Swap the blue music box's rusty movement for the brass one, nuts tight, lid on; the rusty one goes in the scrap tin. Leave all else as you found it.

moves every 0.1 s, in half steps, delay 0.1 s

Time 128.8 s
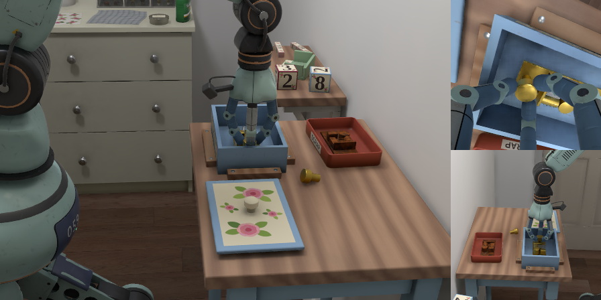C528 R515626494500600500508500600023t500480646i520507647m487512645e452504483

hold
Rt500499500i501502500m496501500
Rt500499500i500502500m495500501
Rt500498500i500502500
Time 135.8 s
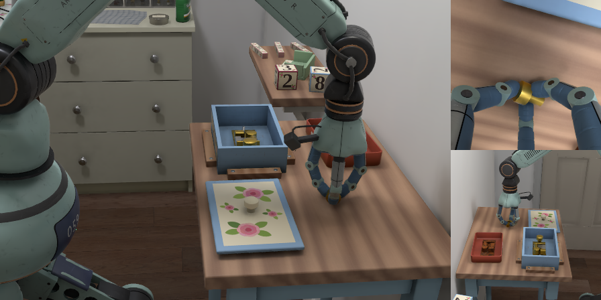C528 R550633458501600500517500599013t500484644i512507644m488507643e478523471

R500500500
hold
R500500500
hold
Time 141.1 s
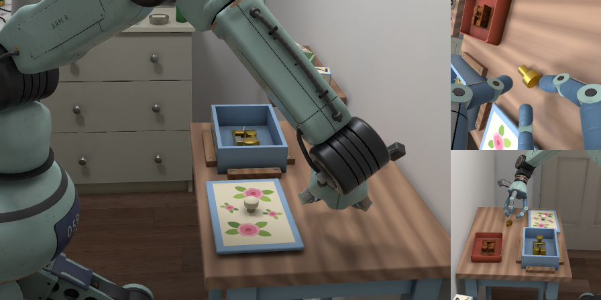C528 R548625450513564575489577437036t500474646i522513646m478513646e481537444

R508522523
R508520523500498500500
R505518521
R502516518
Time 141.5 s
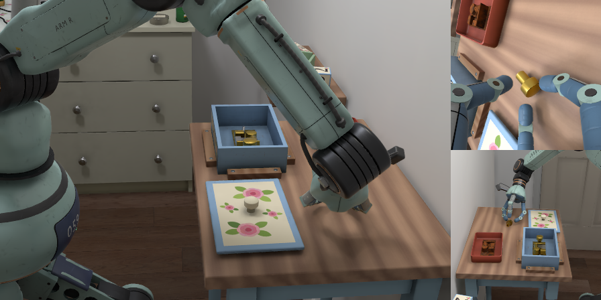C528 R550629454512564576490577437036t500474646i522513646m478513646e482538445

R501512516
R501506508
hold
Rt500504500i497498500m503499500
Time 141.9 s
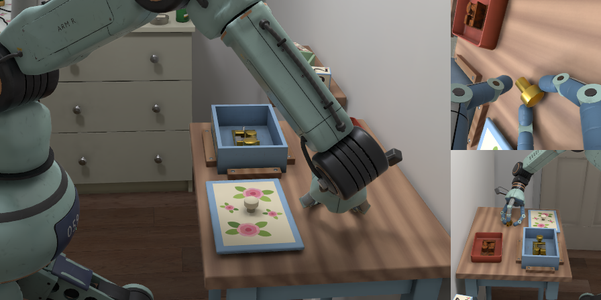C528 R550632457512564576490577437035t500474646i522513646m478512646e483539446

Rt500506500i496498500m504498500
Rt500511496i487492494m514492494
Rt500521489i474485484m527485484
Rt500528483i465480473m535480473
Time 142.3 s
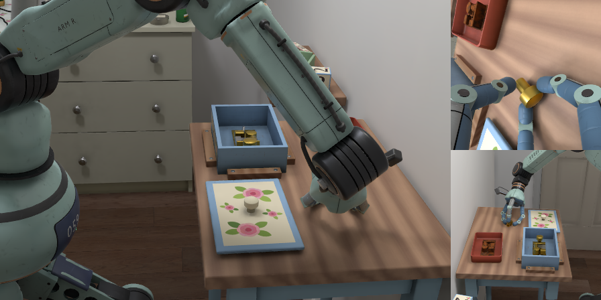C528 R550632457512564576490577437023t500483645i518509645m482509645e483539446

Rt500522486i466484475
Rt500520488m533484475
Rt500519488m534485475
hold
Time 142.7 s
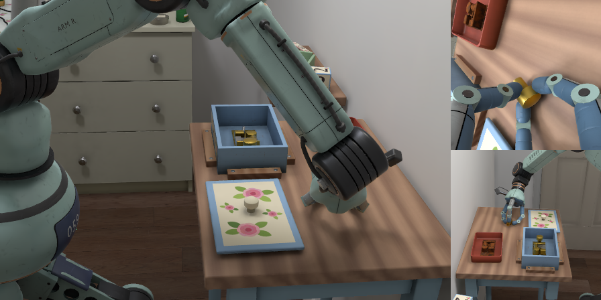C528 R550632457512564576490577437017t500487642i517507644m483506644e483539446

hold
R499486502494500501500
R499474502486500500500
R499474504474498499500
R499480504466496500500
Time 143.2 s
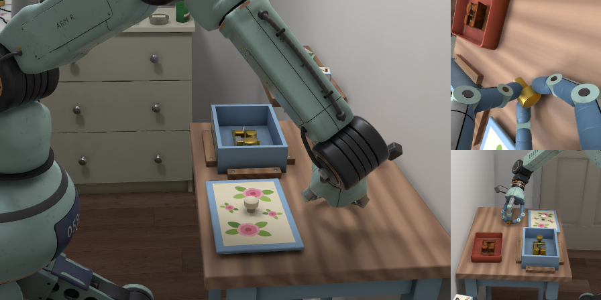C528 R550629458512570571490572431017t500487642i517506644m483506644e481533450

R498488506461496500500
R498490506457496499500i466486476m534486475
R499492509457496499500
R500494507457496502500
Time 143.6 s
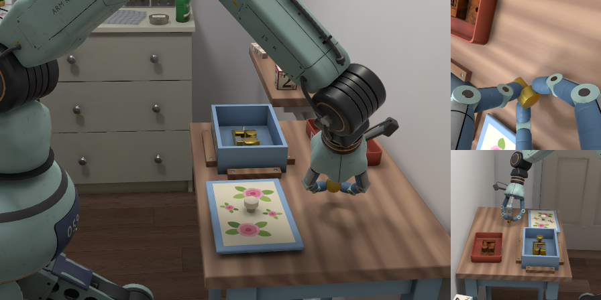C528 R549627458511587548493548413017t500487642i517507644m483506644e476523459

R498496506457496502500
R500496507458496500500
R499496509458496500500
R499498509459496503500i466486475m535487474
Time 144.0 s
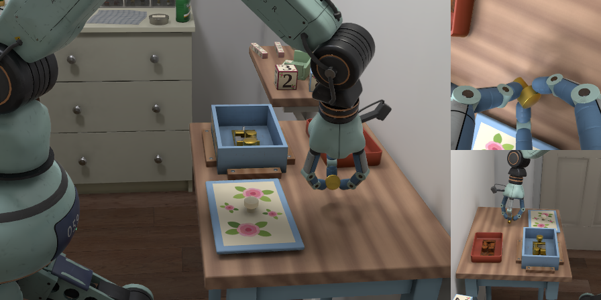C528 R549626459509597522495523403017t500487642i517507644m483506644e473519466

R499498509459496503500
R499500509458496505500
R497500508458496505500
R498502506459496503500
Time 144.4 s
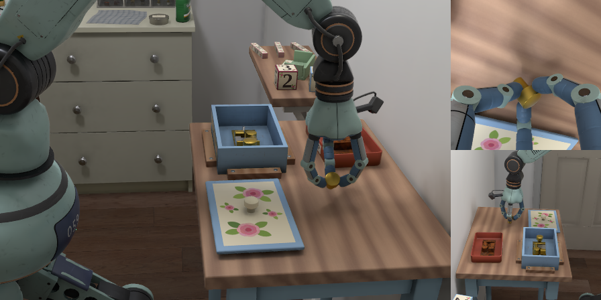C528 R548626460506599488498488401017t500487642i517507644m483507644e472517476

R500504507459496503500
R500506507458496505500
R500508507458496505500
R500510507462496505500t500518489i465487475
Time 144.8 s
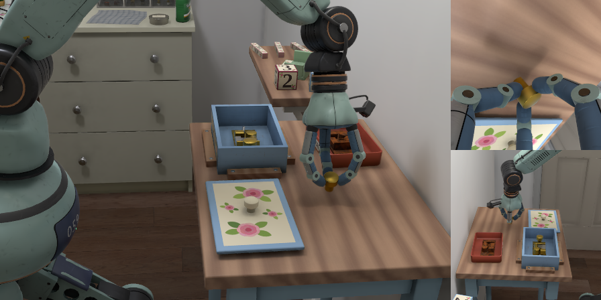C528 R548627460504591458502458409017t500487642i517507644m483507644e475520483

R498514506473498503500
R500516503484498501500
R500512500493500500500
R500504500497500500500
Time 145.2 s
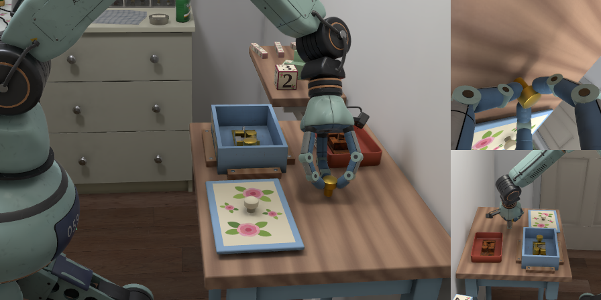C528 R548630461503582443504443418017t500487642i517507644m483507644e479524486

hold
hold
Rt500517490i464487474m536487474
R498504499
R498506499
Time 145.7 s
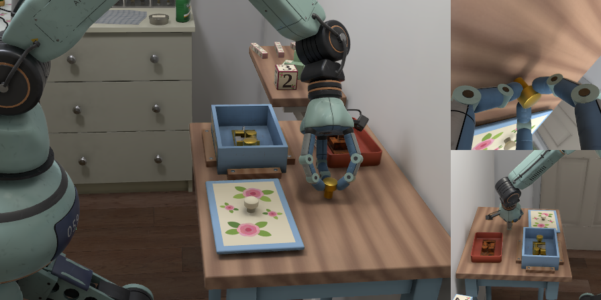C528 R548630461503582443504442418017t500487642i517507644m483507644e479524486

R500508500
R500508500
R500500500
hold
